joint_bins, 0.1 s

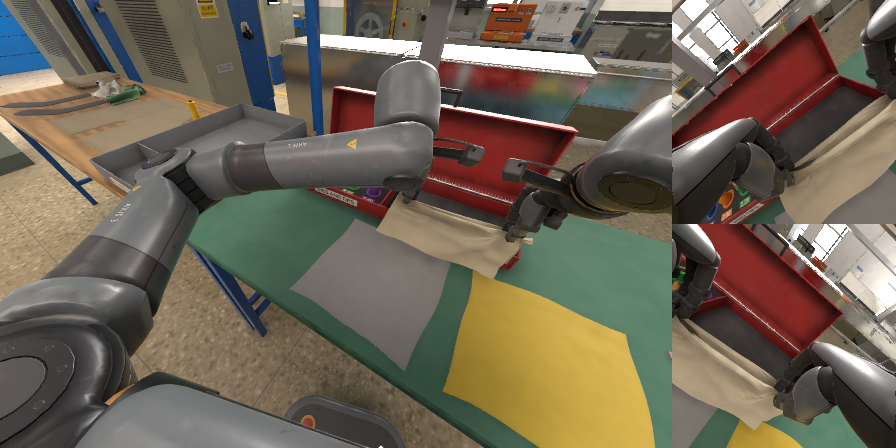R joints 98 99 -75 129 -98 81 -109, 455 -213 133, -1 0 -100, 95 -30 -1, 0, tips 18 40 122, 24 56 124, 6 56 124, -14 43 57. L joints 76 43 -54 121 58 -93 70, 518 -37 133, -1 0 -100, -96 28 1, 0, tips 16 -37 123, 24 -52 124, 6 -51 124, -14 -43 57. Torso joints 464. Base. Head 14 46. Camera 128 20 420, 68 17 -72, 25 -97 0

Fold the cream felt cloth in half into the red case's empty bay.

128 128 128 128 128 128 128 0 128 128 128 128 128 128 128 128 128 128 128 128 128 128 128 128 128 128 128 0 128 128 128 128 128 128 128 128 128 128 128 128 128 128 128 128 128 128
